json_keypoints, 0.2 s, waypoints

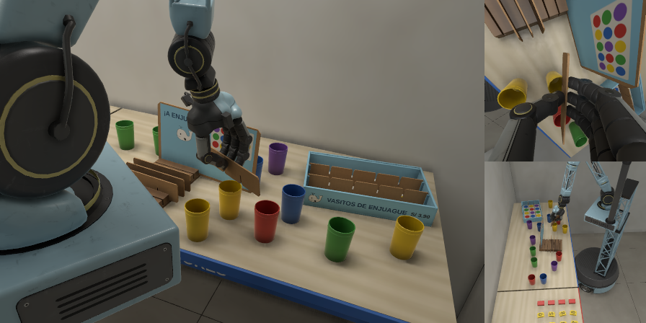R 474 247 166, 33 3 -94, 94 7 33, 0, tips 0 -12 176, 30 9 178, 0 9 178, -30 10 178. Base. Camera 47 -386 584, 53 70 -49, 82 -58 5
{"arm": {"points": [435.1, 243.6, 279.3, 464.9, 245.9, 162.6, 483.7, 247.3, 169.2], "thumb": [0.0, -12.2, 175.6], "index": [30.3, 9.3, 178.1], "middle": [0.0, 9.5, 177.9], "ring": [-30.3, 9.9, 177.5]}, "base": [0.0, 0.0, 0.000]}

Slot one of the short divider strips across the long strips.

{"arm": {"points": [483.2, 212.3, 279.9, 511.3, 211.0, 162.8, 530.3, 210.5, 169.1], "thumb": [0.0, -1.8, 171.2], "index": [30.3, 4.2, 176.3], "middle": [0.0, 4.2, 176.0], "ring": [-30.3, 6.2, 176.4]}}
